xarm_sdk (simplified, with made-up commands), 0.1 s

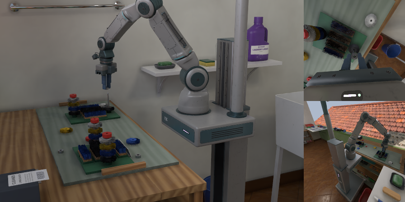R 372 -356 1041, 2 -6 -100, -87 -50 1, 21. Base. Camera 896 1450 1465, -38 -89 -26, -92 40 -2
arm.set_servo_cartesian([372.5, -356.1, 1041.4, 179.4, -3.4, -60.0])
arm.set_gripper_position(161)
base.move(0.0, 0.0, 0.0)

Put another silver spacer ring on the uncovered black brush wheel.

arm.set_servo_cartesian([373.6, -356.4, 1037.3, 179.4, -3.0, -59.9])
arm.set_gripper_position(0)
